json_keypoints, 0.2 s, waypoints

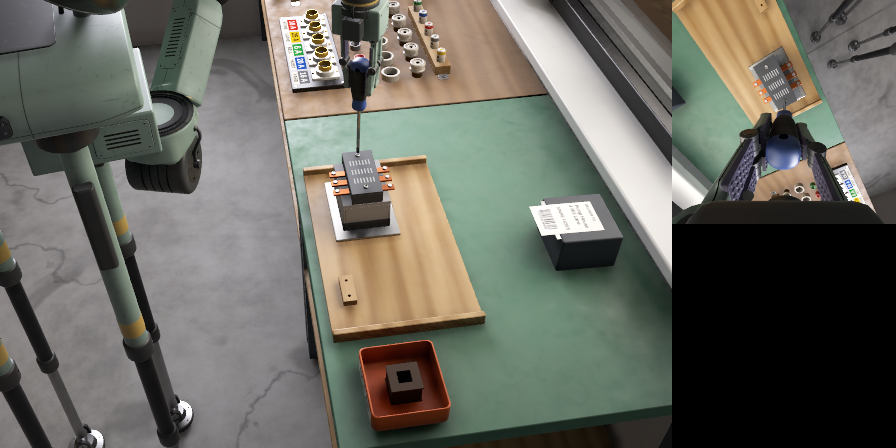R 587 -13 277, 0 0 -100, -79 61 0, 31. Base. Camera 219 -1094 1012, 20 69 -69, 96 -30 -1
{"arm": {"points": [586.4, -13.1, 396.5, 606.8, -28.8, 276.6, 566.8, 2.3, 276.4]}, "base": [0.0, 0.0, 0.000]}

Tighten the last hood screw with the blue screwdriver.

{"arm": {"points": [585.7, -11.6, 397.4, 606.4, -16.6, 277.5, 565.9, -6.6, 277.4]}}
